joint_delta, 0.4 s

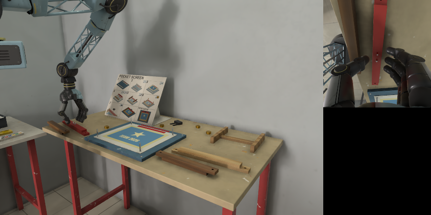R joints -11 76 47 120 80 -47 -63, 366 397 55, 1 -1 -100, 98 21 0, 42, tips 0 -34 176, 30 32 178, 0 32 178, -30 32 178. Torso joints 788. Camera 168 -948 433, 48 84 -25, 86 -50 -2

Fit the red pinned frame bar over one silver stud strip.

R491524481484473507513499t500500500i500500500m500500500r500500500
